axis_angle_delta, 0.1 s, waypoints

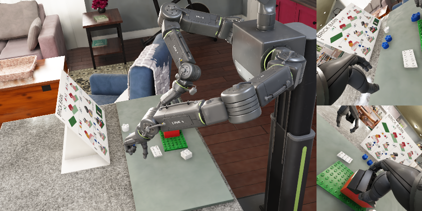R 442 -29 109, 0 0 -100, 100 -5 0, 58, tips 11 4 104, 20 75 105, 5 75 104, -9 36 47, -18 35 43. L 607 162 92, 0 0 -100, -70 72 0, 44, tips 13 -11 105, 20 -67 105, 5 -68 105, -8 -34 55, -18 -33 50. Base. Camera 670 1156 853, -13 -86 -50, -97 21 -9

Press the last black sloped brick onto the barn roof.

right position: -0.1 0.0 -1.4; rotation: -0.17 0.46 0.87 0.4; gripper: 4.3; thumb: 0.2 2.6 -0.3; index: 0.0 -1.1 0.0; middle: 0.0 -1.2 -0.1; ring: 0.0 -0.1 0.1; little: 0.0 0.0 0.0
left position: 0.2 0.0 -0.1; rotation: -0.16 0.99 0.05 0.1; gripper: 4.5; thumb: 0.0 0.0 0.0; index: 0.0 0.0 0.0; middle: 0.0 -0.1 0.0; ring: 0.0 0.0 0.0; little: 0.0 0.0 0.0
base: 0.0 0.0 0.0
